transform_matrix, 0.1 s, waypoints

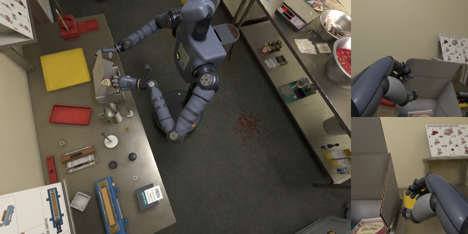R 576 -265 1002, 66 53 -54, 75 -38 55, 28, tips 15 25 124, 21 68 125, 4 68 125, -13 69 121, -27 70 109. L 511 -43 1133, 47 -74 -48, -83 -18 -53, 28, tips 15 -25 125, 21 -68 125, 4 -68 125, -13 -69 121, -28 -71 109. Base. Camera 493 570 2062, -22 -27 -94, -92 36 11
right matrix: -0.087 0.747 0.659 0.576 0.761 -0.377 0.528 -0.265 0.643 0.547 -0.536 1.002; gripper: 0.028; thumb: 0.015 0.025 0.124; index: 0.021 0.068 0.125; middle: 0.004 0.068 0.125; ring: -0.013 0.069 0.121; little: -0.027 0.070 0.109
left matrix: -0.307 -0.829 0.468 0.511 -0.647 -0.179 -0.742 -0.043 0.698 -0.530 -0.481 1.133; gripper: 0.028; thumb: 0.015 -0.025 0.125; index: 0.021 -0.068 0.125; middle: 0.004 -0.068 0.125; ring: -0.013 -0.069 0.121; little: -0.028 -0.071 0.109
base: 0.000 0.000 0.000

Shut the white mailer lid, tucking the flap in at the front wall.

right matrix: -0.294 0.761 0.578 0.609 0.824 -0.104 0.557 -0.269 0.483 0.640 -0.597 0.992; thumb: 0.016 0.025 0.124; middle: 0.004 0.067 0.125; little: -0.027 0.071 0.109
left matrix: -0.422 -0.823 0.380 0.517 -0.724 0.054 -0.688 -0.078 0.545 -0.566 -0.618 1.203; thumb: 0.015 -0.025 0.124; middle: 0.005 -0.068 0.126; ring: -0.013 -0.068 0.121
